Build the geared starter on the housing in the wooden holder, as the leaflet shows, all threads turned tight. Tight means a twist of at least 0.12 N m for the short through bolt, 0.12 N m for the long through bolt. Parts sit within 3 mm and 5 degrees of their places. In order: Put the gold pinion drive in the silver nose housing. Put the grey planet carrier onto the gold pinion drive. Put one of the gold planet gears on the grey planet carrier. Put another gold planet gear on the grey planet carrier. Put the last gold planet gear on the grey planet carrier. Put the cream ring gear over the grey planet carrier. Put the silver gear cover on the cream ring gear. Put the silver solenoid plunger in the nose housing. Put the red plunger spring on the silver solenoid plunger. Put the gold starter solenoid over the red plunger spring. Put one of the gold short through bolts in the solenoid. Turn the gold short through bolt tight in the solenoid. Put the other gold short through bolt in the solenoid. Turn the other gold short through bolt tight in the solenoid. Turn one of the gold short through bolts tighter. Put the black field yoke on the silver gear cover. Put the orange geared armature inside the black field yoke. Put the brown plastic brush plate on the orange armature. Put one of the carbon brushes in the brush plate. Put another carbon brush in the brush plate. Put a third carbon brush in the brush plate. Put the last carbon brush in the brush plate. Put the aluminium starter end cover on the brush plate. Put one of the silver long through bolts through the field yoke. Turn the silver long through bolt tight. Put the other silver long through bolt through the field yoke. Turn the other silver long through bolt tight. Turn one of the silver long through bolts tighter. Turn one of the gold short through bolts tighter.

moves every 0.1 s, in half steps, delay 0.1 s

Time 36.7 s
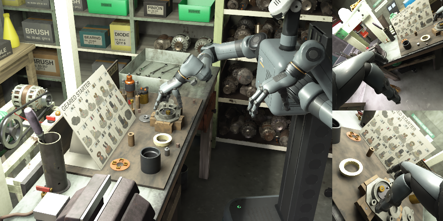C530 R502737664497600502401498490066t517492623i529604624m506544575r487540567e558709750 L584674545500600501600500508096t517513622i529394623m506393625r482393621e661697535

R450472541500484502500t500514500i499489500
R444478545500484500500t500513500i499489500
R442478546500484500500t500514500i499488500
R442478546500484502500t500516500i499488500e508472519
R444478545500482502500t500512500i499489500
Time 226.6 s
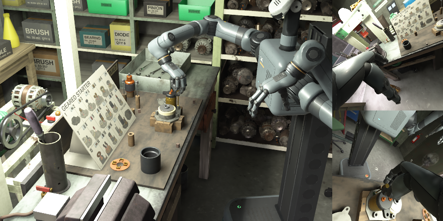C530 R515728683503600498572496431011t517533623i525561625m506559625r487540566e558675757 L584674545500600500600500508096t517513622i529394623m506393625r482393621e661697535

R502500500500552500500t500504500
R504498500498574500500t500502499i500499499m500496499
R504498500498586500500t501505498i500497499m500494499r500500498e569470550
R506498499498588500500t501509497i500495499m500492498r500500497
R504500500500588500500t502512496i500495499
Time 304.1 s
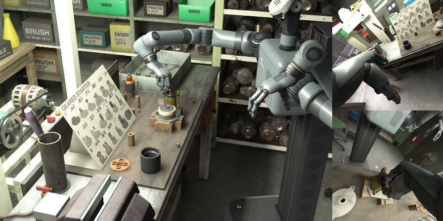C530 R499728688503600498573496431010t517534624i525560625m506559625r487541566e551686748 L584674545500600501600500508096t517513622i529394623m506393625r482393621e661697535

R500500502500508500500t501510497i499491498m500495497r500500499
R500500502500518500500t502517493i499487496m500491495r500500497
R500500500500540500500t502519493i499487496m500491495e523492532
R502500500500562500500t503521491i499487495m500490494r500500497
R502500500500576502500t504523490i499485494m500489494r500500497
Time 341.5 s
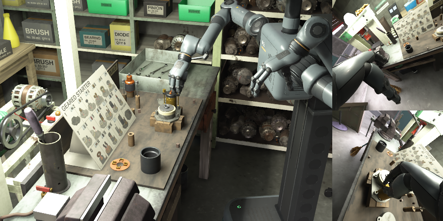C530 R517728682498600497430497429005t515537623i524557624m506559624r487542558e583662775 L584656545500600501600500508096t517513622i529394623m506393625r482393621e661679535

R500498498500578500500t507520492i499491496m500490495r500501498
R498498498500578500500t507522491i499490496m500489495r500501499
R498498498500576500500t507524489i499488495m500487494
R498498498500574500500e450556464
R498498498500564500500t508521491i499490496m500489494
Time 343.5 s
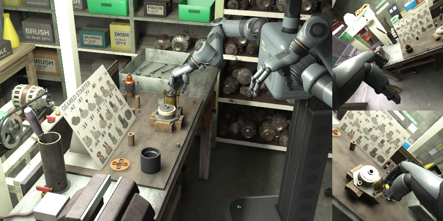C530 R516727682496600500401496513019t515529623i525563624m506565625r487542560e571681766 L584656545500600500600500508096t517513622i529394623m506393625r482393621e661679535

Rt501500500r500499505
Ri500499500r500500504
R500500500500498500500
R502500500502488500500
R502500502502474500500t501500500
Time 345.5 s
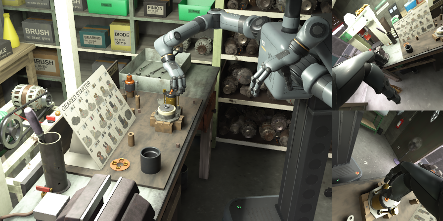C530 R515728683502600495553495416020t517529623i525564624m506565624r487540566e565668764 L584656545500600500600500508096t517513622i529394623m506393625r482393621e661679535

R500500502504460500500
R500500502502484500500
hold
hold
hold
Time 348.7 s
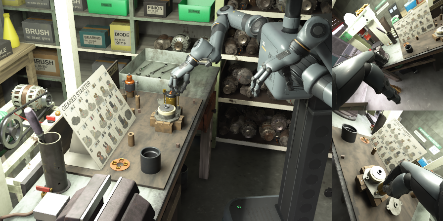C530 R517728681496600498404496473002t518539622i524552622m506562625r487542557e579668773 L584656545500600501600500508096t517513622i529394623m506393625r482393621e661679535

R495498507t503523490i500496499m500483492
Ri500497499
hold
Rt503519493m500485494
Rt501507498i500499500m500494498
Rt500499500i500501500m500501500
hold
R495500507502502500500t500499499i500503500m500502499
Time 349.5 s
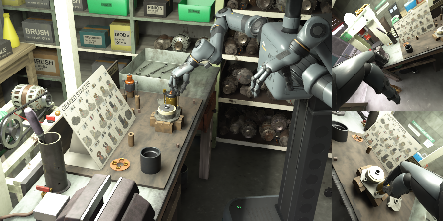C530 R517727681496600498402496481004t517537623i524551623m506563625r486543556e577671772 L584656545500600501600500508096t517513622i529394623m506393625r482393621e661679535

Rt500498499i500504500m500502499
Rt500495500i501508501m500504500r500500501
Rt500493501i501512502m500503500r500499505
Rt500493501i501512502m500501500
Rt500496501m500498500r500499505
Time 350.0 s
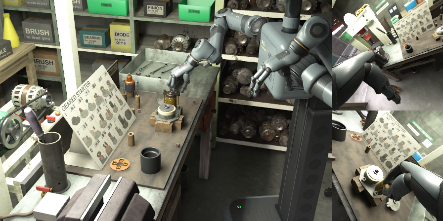C530 R516727682496600499402496482017t517531623i525561624m506567625r487542559e577671771 L584656545500600500600500508096t517513622i529394623m506393625r482393621e661679535

Rt500499500i500502500r500499505
Ri500499500m500498500r500499505
Rr500499504
R500500502500490500500
R502500502500474500500
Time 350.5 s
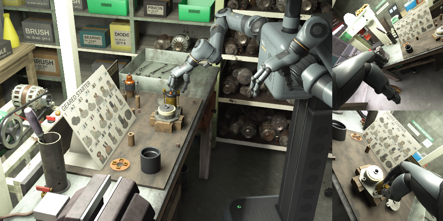C530 R516727682496600499402496481020t517529623i525565624m506565625r487540566e577671772 L584656545500600501600500508096t517513622i529394623m506393625r482393621e661679535

R502502502500444500500
R502502504500416498500
R500500504500412500500e521436508
R496498502498422500500
R496498502498428500500
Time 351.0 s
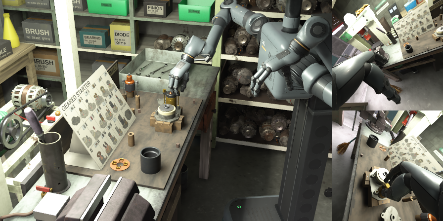C530 R517728683498600498430497428020t517529623i525565624m506565625r487540566e583660775 L584655546500600500600500508096t517513622i529394623m506393625r482393621e661679535

R496498502498428500500
R498498502500428500500
R500500500500426500500e462520481
R498500498500414500500 Le500498500
R498500498500402498500e434548462
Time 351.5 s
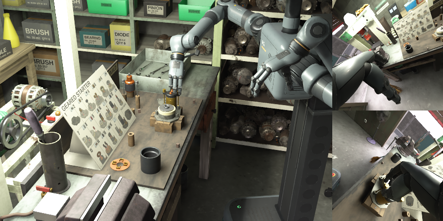C530 R516728683499600496490496401020t517529623i525565624m506565625r487540566e577657772 L584656545500600500600500508096t517513622i529394623m506393625r482393621e661679535

R498498498500394498500
R500502500502400498500
R498500500502422500500
R500500502502450500500
R500500502502476500500
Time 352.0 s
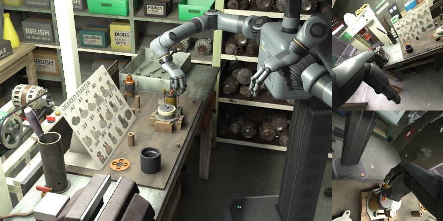C530 R515728683503600496566495425019t517529623i525565624m506565625r487540566e560668759 L584656545500600500600500508096t517513622i529394623m506393625r482393621e661679535

R500502502502492500500
hold
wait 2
Rt500501500i500498500m500497500
R500502502t500503500i500496500m500495500
Rm500495500
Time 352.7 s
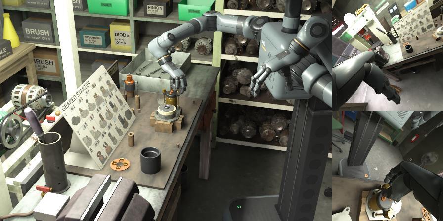C530 R515728683503600497571496430019t517529623i525565624m506564625r487540566e558669757 L584656545500600501600500508096t517513622i529394623m506393625r482393621e661679535

Rt500503500i500496500m500495500
Rt500503500i500496500m500500499
R500502502500502498500t500503500i500496500m500501499
R500500502500512498500t500503500i500501500e505492506
R500500500500524500500t500503500i500501500
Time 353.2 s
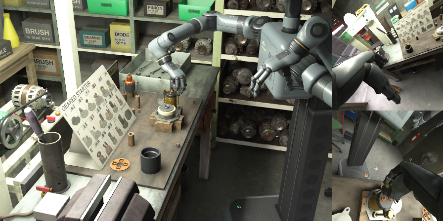C530 R515728683504600497571496429011t517533623i525560625m506561624r487540566e558669757 L584656545500600501600500508096t517513622i529394623m506393625r482393621e661679535

R500500500500540502500t500503500
R502500500498552502500t500503500
R502498498498558500500t501507498i500494499m500496499r500500499
R502498498498558500500t502515495i499490497m500492497r500500497
R502498498500558500500t502513495i499492497m500494497e543468530
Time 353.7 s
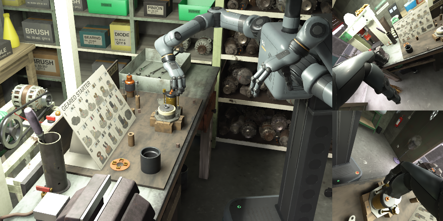C530 R516728683502600497539496408009t516536623i525561625m506561624r487540566e566666765 L584656546500600501600500508096t517513622i529394623m506393625r482393621e661679535

R502498498500558500500t503514495i499492497m500496498r500500497
R502498498500560500500t505517494i499491497m500495498r500500497
R502498498500560500500r500500497
R502498498500558500500t506518493i499491497m500493498r500500497
R502498498498558502500r500500497
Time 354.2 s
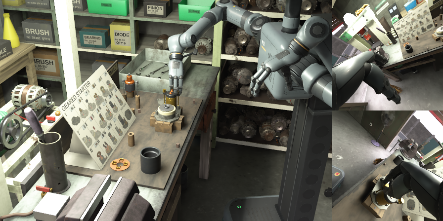C530 R516728683500600497485497401007t514536623i525558624m506560624r487540561e576658771 L584656545500600500600500508096t517513622i529394623m506393625r482393621e661679535

R500498498498552502500m500492497
R498498498498544500500r500501498
R498498498500526500500m500491496
R498498498500510500500t506519492i499493497m500490495r500501499
Rt507522491i499491496m500489494r500501499
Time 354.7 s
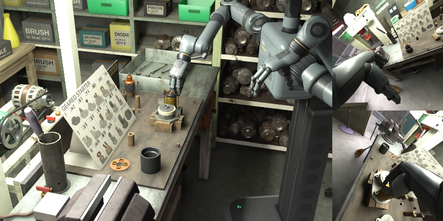C530 R517728683498600496447496415005t515538622i524556624m506560624r487541558e582657774 L584655546500600500600500508096t517513622i529394623m506393625r482393621e661679535

Rt507524489i499490496m500488494r500501499
Rt506519493i499493498m500491496
Rt502506498i500498499m500497499
Rt500499500i500501500m500501500r500499501
Rt500499500i500502500m500501500
Rt500499500i500502500m500502500
Rt501499500i500503500m500502500
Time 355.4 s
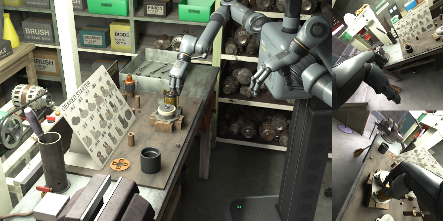C530 R517728682498600496446496416008t514535623i524557624m506561624r487541558e582657774 L584656545500600500600500508096t517513622i529394623m506393625r482393621e661679535

Rt501498500i500504500m500504500
Rt501498499m500502500
Rm500500499
Rt500498500i500502500m500499500r500500502
R500498500t501497501r500499505
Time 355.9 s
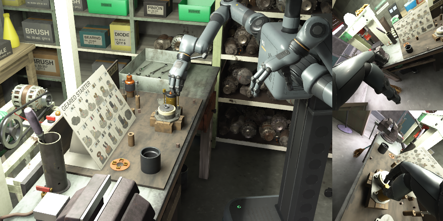C530 R516728682498600496446496416014t515533622i525562624m506564624r487541558e582657774 L584656545500600500600500508096t517513622i529394623m506393625r482393621e661679535

R500486500i500502500m500501500r500499506
R500474500r500500506
R500480500m500501500r500500504
Ri500501501
hold
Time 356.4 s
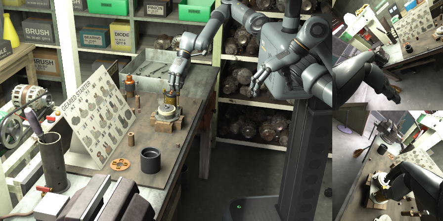C530 R516724682498600496446496416019t516530623i525564624m506565624r487540565e583655774 L584656545500600500600500508096t517513622i529394623m506393625r482393621e661679535

Rt501499500r500500501
hold
hold
R497488484500498500500t500497500i500503499m500503500
R489478465t500492500i501508499m500509500
R480488438500496500500t500486500i501514500m500514500
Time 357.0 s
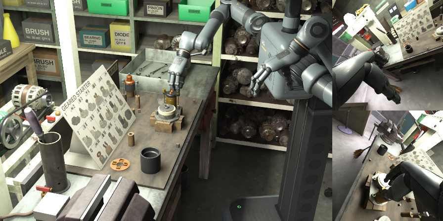C530 R516722680498600496447496415023t517527623i525566624m506566624r487540567e582656774 L584656546500600500600500508096t517513622i529394623m506393625r482393621e661679535

R474506416502494500500t500483500i502517500m500517500e424538461
R469516408502492500500t500482500i502518500m500517500e415542448
R469516406500492500500t500482500i502517500m500517500e422538439
R471516406500492500500t500483500i502516500m500517500
R473514406500494500500t500489500
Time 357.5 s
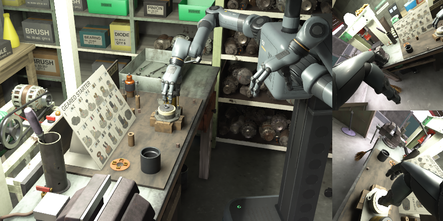C530 R508725658500600497452497412073t517502624i528592625m506592624r487540567e563665762 L584656545500600500600500508096t517513622i529394623m506393625r482393621e661679535

R473514406500494502500t500494500m500506500
R471516406500492502500
R471516408500492500500i500501500
R471514408500494500500
R471514406500494502500
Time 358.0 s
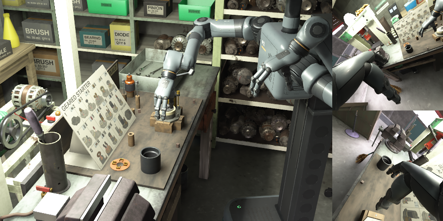C530 R501729633500600498458499409091t516494624i528600624m506600624r487540567e547673741 L584656545500600500600500508096t517513622i529394623m506393625r482393621e661679535

R471516406500492502500e471508406
R471516408500492500500e477504402
R469514408500494500500e484504399
R469514408500494502500
R471514408498494502500
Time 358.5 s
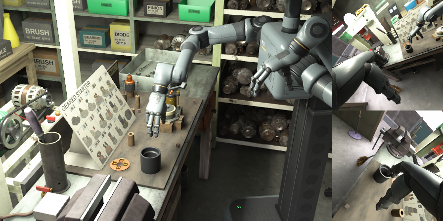C530 R493733608501600500464500407091t516494624i528600624m506600624r487540567e539675714 L584656545500600500600500508096t517513622i529394623m506393625r482393621e661679535

R469514406498494502500
R470518412500494500500
R478526436500494500500
R488532461
R493522485
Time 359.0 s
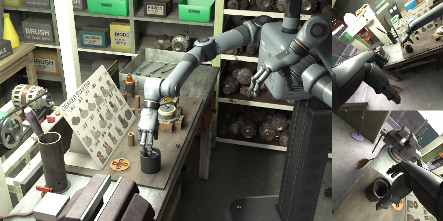C530 R487739586501600500470501405091t516494624i528600624m506600624r487540567e544677682 L584656545500600500600500508096t517513622i529394623m506393625r482393621e661679535

hold
hold
hold
hold
R500516500
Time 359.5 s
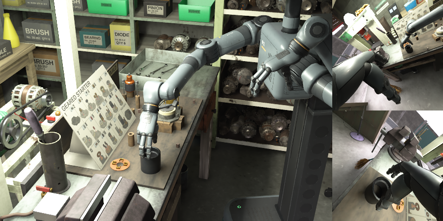C530 R486740585500600500470500405091t516494624i528600624m506600624r487540567e546678678 L584656545500600500600500508096t517513622i529394623m506393625r482393621e661679535

R500530502
R502532502
R500526502e505502489
R500516500
R500504500
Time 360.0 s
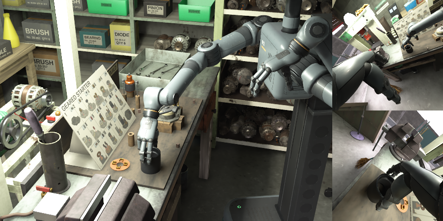C530 R486747586500600500470500405091t516494624i528600624m506600624r487540567e548680676 L584656545500600500600500508096t517513622i529394623m506393625r482393621e661679535

hold
hold
hold
Rt500505500i499494500m500495500
hold
Ri499495500m500495500
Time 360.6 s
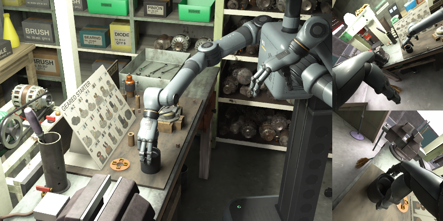C530 R486747585500600500470500405082t517498624i528595625m506597624r487540567e548680676 L584656545500600501600500508096t517513622i529394623m506393625r482393621e661679535

Rt500503500i499495500m500495500
Rt500504500i499494500m500495500
Rt500504500i500499500m500495500
Rt500504500m500501500
Rt500509501i500494501m500496500r500500499
Rt501520501i499488501m500490500r500500497
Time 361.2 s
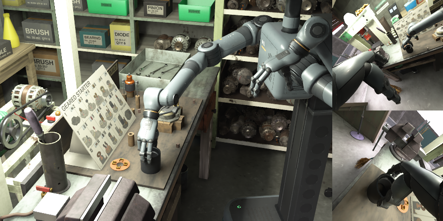C530 R486747585500600500470500405076t517501624i528593624m506593624r487540567e548680676 L584656545500600501600500508096t517513622i529394623m506393625r482393621e661679535

Rt501528499i499483500m500484499
R500486502r500500497
R501460508r500500497
R503438528t502528498r500500497
R512432561m500487498r500500497
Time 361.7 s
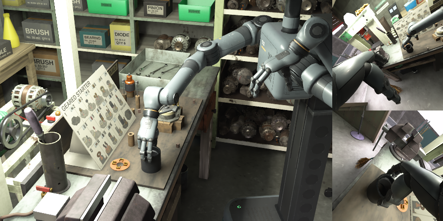C530 R486745586501600500470500405073t516502624i528591625m506591625r487540563e546679678 L583656545500600501600500508096t517513622i529394623m506393625r482393621e661679535

R521434590e462468632
R523442612r500501497e475468641
R524450624e491472643
R526458628e507476638
R528458628r500501498e520474631
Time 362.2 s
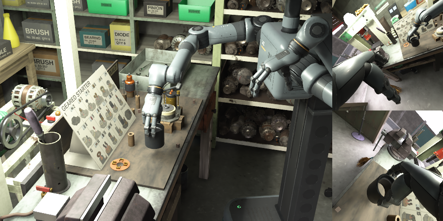C530 R490731610500600500470500405072t516503624i528591625m506591625r487541558e539672712 L584656545500600501600500508096t517513622i529394623m506393625r482393621e661679535

R526456630e531474622
R526456630e543472616
R526456628e552466610
R526458626e562468603
R524460622e564468586
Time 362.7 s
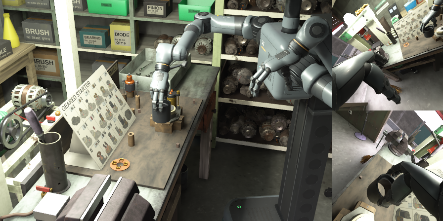C530 R498722645500600499470499405072t516503624i528591625m506591625r487542557e549665745 L584656545500600501600500508096t517513622i529394623m506393625r482393621e661679535

R520468609e563468572
R515492571e544484546
R507512533e518498516
R501512508e502504502
Re500500500
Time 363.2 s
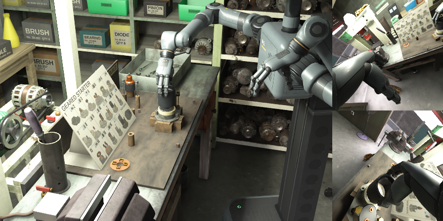C530 R502719668501600499470500405072t516502624i528591625m506591625r487542557e562661761 L584655546500600500600500508096t517513622i529394623m506393625r482393621e661679535

R500492498500500502500
hold
hold
hold
hold
